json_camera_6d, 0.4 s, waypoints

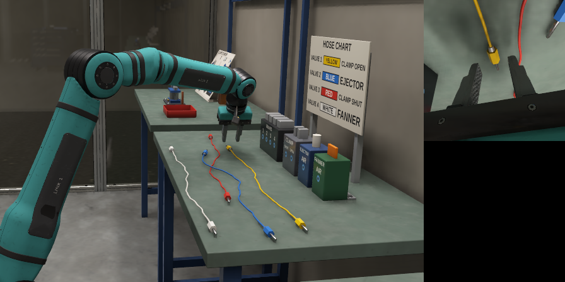R 67 -12 1865, -11 79 61, -98 2 -20, 38. Camera 463, 3 -97 -23
{"arm": {"position": [0.067, -0.012, 1.865], "rotation": [0.170, 0.618, -0.767, -0.979, 0.018, -0.202], "gripper": 0.038}}

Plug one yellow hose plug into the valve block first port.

{"arm": {"position": [0.063, 0.017, 1.891], "rotation": [0.167, 0.617, -0.769, -0.981, 0.025, -0.194], "gripper": 0.030}}
